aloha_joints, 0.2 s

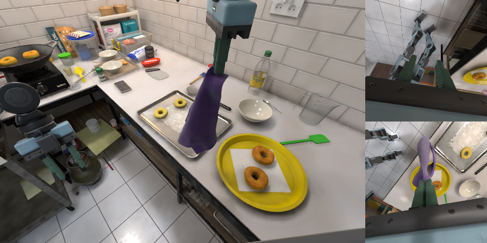R joints 136 26 -91 86 -65 103 -29, 476 -120 1232, 0 -1 -100, 100 3 0, 2. L joints 111 58 -100 101 118 -88 78, 404 275 990, -38 -28 -88, 60 -80 0, 41. Torso joints 470. Base. Head -6 45. Camera 152 -8 1393, 71 -7 -70, -10 -99 0
[1.939, 1.017, -1.749, 1.771, 2.054, -1.535, 1.358, 0.37, 2.380, 0.449, -1.583, 1.495, -1.140, 1.805, -0.503, 0.02, 0.470, 0.000, 0.000, 0.000, -0.101, 0.779]

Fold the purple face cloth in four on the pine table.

[1.939, 1.017, -1.749, 1.771, 2.054, -1.535, 1.358, 0.37, 2.380, 0.449, -1.582, 1.495, -1.140, 1.806, -0.505, 0.01, 0.470, 0.000, 0.000, 0.000, -0.101, 0.779]
